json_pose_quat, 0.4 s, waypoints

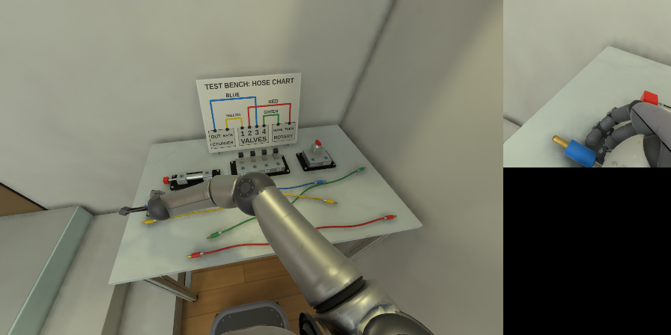R 508 306 0, 0 57 -82, 100 0 0, 14, tips 14 20 91, 14 58 91, 5 36 62, -8 33 56. Base. Camera 128 -13 582, 66 -10 -74, -15 -99 0
{"arm": {"position": [0.508, 0.306, 0.000], "rotation": [0.211, -0.676, -0.675, -0.210], "gripper": 0.014, "thumb": [0.014, 0.020, 0.091], "index": [0.014, 0.058, 0.091], "middle": [0.005, 0.036, 0.062], "ring": [-0.008, 0.033, 0.056]}, "base": [0.000, 0.000, 0.000]}

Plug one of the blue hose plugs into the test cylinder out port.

{"arm": {"position": [0.507, 0.306, -0.001], "rotation": [0.213, -0.673, -0.676, -0.212], "thumb": [0.014, 0.021, 0.090], "middle": [0.005, 0.037, 0.064]}}
